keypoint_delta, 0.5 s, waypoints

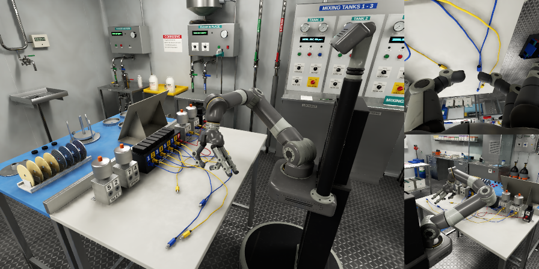R 13 558 840, -14 93 -33, 82 -7 -57, 24, tips 0 -25 158, 30 125 157, 0 23 160, -30 125 157. Base. Camera 668, -1 42 91, 100 2 0

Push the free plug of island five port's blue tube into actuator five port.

R497556423495501504507504506t500500500i500499501m500501500r500499501 B500500500
